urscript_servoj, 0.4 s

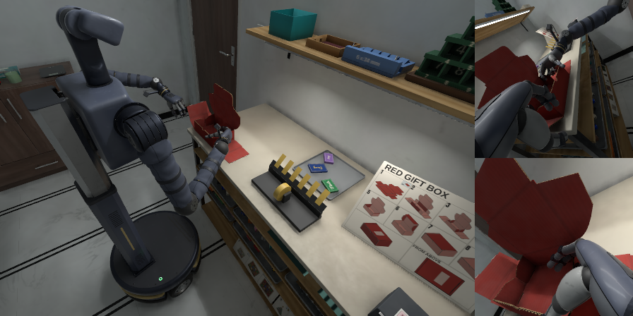R joints 3 16 -19 104 55 -34 40, 519 -21 72, 13 94 -31, 99 -14 -1, 85, tips 8 -31 113, 24 68 125, 5 70 125, -10 40 66, -18 33 79. L joints 43 73 -62 105 130 -46 -77, 439 230 90, 8 -35 -93, -20 91 -36, 46, tips 15 -16 125, 24 -77 125, 6 -77 126, -10 -40 66, -21 -39 59. Torso joints 711. Base. Camera -147 -823 807, 53 52 -67, 71 -70 2
servoj([0.0583, 0.2772, -0.3393, 1.8210, 0.9629, -0.5896, 0.7019]) # right
rq_move(29) # right
set_thumb([0.008, -0.031, 0.113]) # right
set_index([0.024, 0.068, 0.125]) # right
set_middle([0.005, 0.070, 0.125]) # right
set_ring([-0.010, 0.040, 0.066]) # right
set_little([-0.018, 0.033, 0.079]) # right
servoj([0.7430, 1.2657, -1.0803, 1.8365, 2.2748, -0.8067, -1.3431]) # left
rq_move(134) # left
set_thumb([0.015, -0.016, 0.125]) # left
set_index([0.024, -0.077, 0.125]) # left
set_middle([0.006, -0.077, 0.126]) # left
set_ring([-0.010, -0.040, 0.066]) # left
set_little([-0.021, -0.039, 0.059]) # left
set_torso([0.711])
set_base([0.000, 0.000, 0.0000])

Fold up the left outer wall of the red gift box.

servoj([0.0547, 0.2840, -0.3463, 1.7724, 1.0249, -0.5749, 0.6820]) # right
rq_move(34) # right
set_thumb([0.001, -0.029, 0.112]) # right
set_middle([0.001, 0.069, 0.125]) # right
servoj([0.8736, 1.0377, -1.0449, 1.2602, 2.4130, -1.2596, -1.6257]) # left
rq_move(132) # left
set_torso([0.710])
set_base([0.000, 0.000, -0.0003])
